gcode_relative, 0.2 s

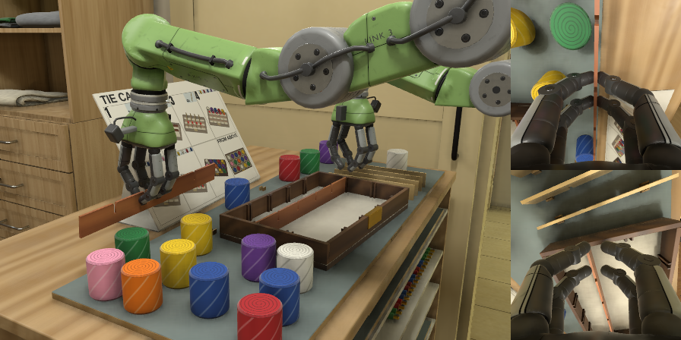R 489 -272 96, -1 1 -100, -95 31 1, 12, tips 18 -14 146, 18 14 147, -18 14 147, -18 -14 147. L 703 162 114, 11 0 -99, 99 -1 11, 0, tips 18 6 146, 18 -7 146, -18 -7 146, -18 6 145. Base. Camera 129 771 386, 49 -83 -27, -86 -51 0

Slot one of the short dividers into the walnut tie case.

T1 G91 G1 X-20.3 Y-35.2 Z0.1 A0.0 B-0.2 C-14.6 S12.6
T2 G91 G1 X-26.6 Y-24.8 Z3.1 A-0.1 B0.7 C-0.3 S0.0
